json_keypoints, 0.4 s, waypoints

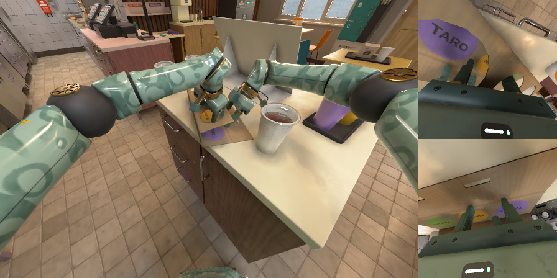R 616 -101 18, -7 55 -83, -99 -13 0, 60. L 620 -30 44, 37 5 -93, 70 64 32, 59. Base. Camera 163 -4 363, 70 -5 -71, -6 -100 0
{"right": {"points": [624.2, -166.5, 117.5, 655.5, -95.2, 17.8, 575.9, -105.9, 17.5]}, "left": {"points": [575.6, -36.0, 155.4, 648.0, -4.8, 56.8, 592.5, -55.1, 31.7]}, "base": [0.0, 0.0, 0.000]}

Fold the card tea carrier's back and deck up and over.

{"right": {"points": [625.2, -166.7, 106.5, 658.0, -97.9, 5.6, 578.6, -107.6, 4.9]}, "left": {"points": [574.5, -41.3, 142.9, 651.0, -4.9, 49.2, 598.5, -56.1, 19.8]}, "base": [0.1, 0.1, 0.000]}
